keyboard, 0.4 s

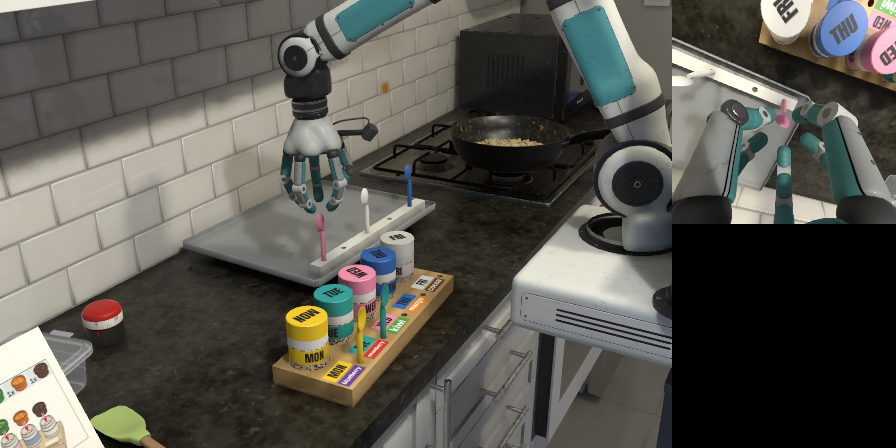R -46 449 1193, 5 100 -1, -91 4 -41, 41, tips 0 -29 146, 27 -9 147, 17 23 147, -17 23 147, -27 -9 147. Base. Camera 616, -2 38 92, 100 4 0

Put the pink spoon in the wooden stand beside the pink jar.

> d1 f36 x14 thumb 0 7 0 index -8 2 0 middle -3 -5 0 ring 3 -5 0 little 6 3 0
